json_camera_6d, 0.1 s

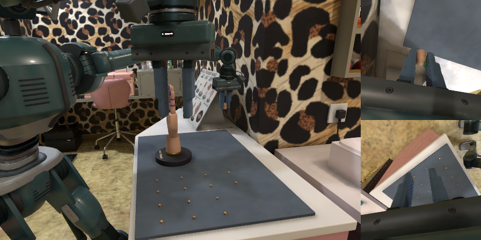R -7 -17 360, 3 96 29, -96 -5 27, 27. L 192 -65 1022, 0 91 41, -96 11 -25, 16. Base. Camera 386, -3 -96 -29
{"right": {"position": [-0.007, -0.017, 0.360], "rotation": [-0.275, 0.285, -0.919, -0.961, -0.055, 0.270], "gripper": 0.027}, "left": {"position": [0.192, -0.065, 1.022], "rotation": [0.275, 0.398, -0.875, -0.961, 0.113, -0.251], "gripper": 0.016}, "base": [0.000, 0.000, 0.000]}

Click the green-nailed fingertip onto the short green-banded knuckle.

{"right": {"position": [-0.007, -0.017, 0.360], "rotation": [-0.274, 0.285, -0.919, -0.961, -0.054, 0.270], "gripper": 0.027}, "left": {"position": [0.155, -0.080, 0.982], "rotation": [0.258, 0.401, -0.879, -0.966, 0.101, -0.237], "gripper": 0.000}, "base": [0.000, 0.000, 0.000]}
